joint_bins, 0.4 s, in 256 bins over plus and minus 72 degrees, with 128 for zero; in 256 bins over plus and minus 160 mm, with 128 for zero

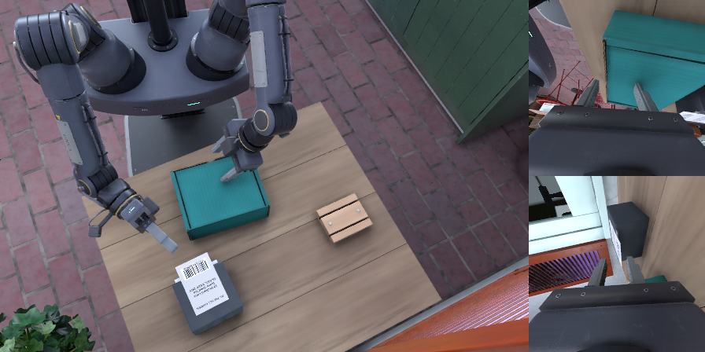R joints -25 50 -30 106 -42 -57 -64, 620 -31 93, 76 62 -19, -20 -6 -98, 36. L joints -29 27 -33 102 29 60 -98, 442 108 97, -4 -51 -86, 98 14 -12, 64. Torso joints 416. Base. Camera 901 82 1073, -39 11 -92, 19 98 4

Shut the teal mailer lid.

128 136 131 115 131 134 131 84 126 124 126 123 125 132 136 149 128 128 128 128
